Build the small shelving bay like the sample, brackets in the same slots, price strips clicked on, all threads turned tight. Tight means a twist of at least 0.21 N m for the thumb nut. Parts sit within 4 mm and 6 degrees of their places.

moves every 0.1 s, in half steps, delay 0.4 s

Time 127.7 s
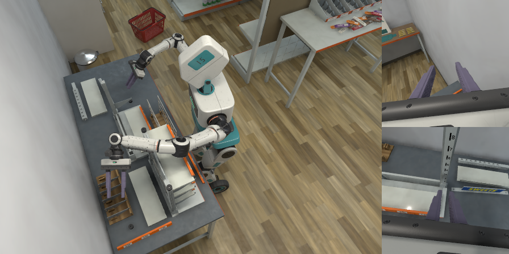C557 R387856563444579474457500591018e472819637 L410808353501547412400500498054e484785406

B499500529
R499500497 L502502497 B498500541
L504500498 B498500551
L504500498 B498500560
R499500497 B498500566
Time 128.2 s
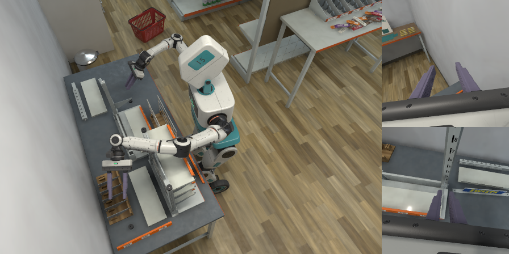C557 R385856560445579472455500590018e469819635 L414808350503547412400500496054e486785405

R501500498500498500500 L501500498 B498500571
R501500498 B498500575
B498499576
B498499575
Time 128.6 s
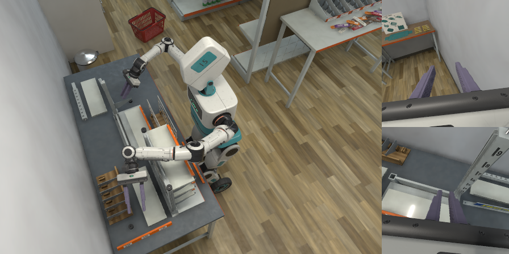C557 R381856537449579464442500582018e452819624 L441808334517547413402500481054e504785399

L502500501 B498500572
B498500568
L500500500 B498500561
B498500553
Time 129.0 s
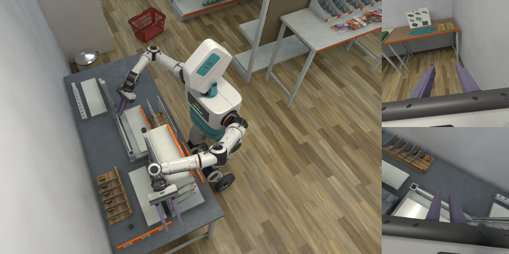C557 R380856501459579454425500566018e429820603 L485808317536547419409500460054e531785395

R498500503 B499500543
B499500533
R499500502 L497500501 B499500521
B500500509
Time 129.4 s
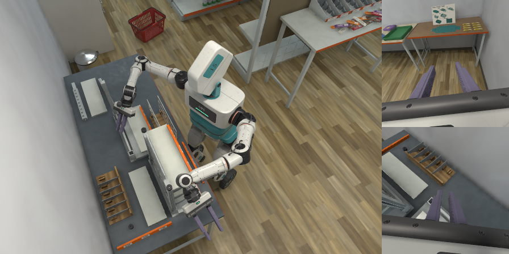C557 R387856470470579446413500549018e414820579 L527808311552547428419500441054e557785398

R498500503500502500500 L494500501
L496500499
hold
hold
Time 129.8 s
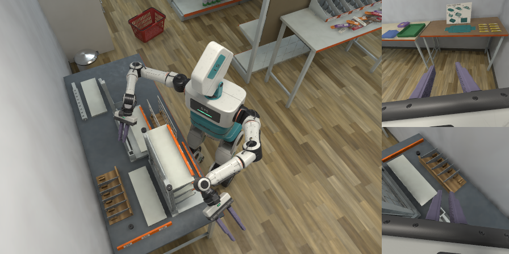C557 R392856455476579443408500539018e408819566 L549808312559547434426500433054e569785401

hold
R500500500
hold
hold
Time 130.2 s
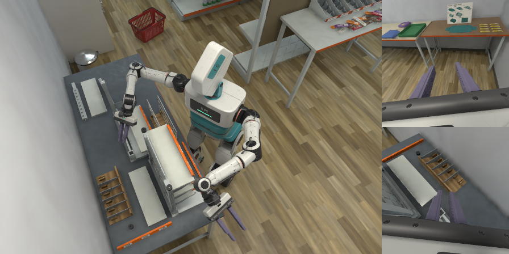C557 R392856455475579444408500540018e408819566 L548808312559547435426500433054e568785401

R486522478501506498500
R471546457501512496503
R461562443503520492500
R456566437501526491508
R453568434501530491500
R451568436502534494500
